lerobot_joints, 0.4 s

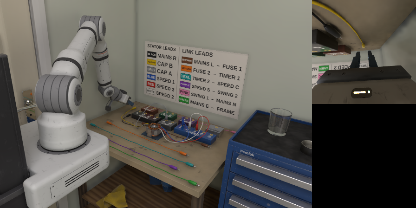R joints -31 61 96 -130 36 -23, 713 270 49, 81 -5 -59, 6 100 0, 23. Torso joints 602. Base. Camera -376 -642 602, 78 52 -36, 56 -82 3
{"j1.pos": -30.7, "j2.pos": 60.7, "j3.pos": 95.7, "j4.pos": -129.9, "j5.pos": 36.1, "j6.pos": -22.5, "grip.pos": 21, "t1.pos": 602.1, "forward.pos": 0.0, "left.pos": 0.0, "turn_left.pos": 0.0}

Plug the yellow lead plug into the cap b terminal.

{"j1.pos": -29.1, "j2.pos": 66.2, "j3.pos": 88.8, "j4.pos": -130.8, "j5.pos": 34.6, "j6.pos": -23.0, "grip.pos": 21, "t1.pos": 602.2, "forward.pos": 0.0, "left.pos": 0.0, "turn_left.pos": 0.0}
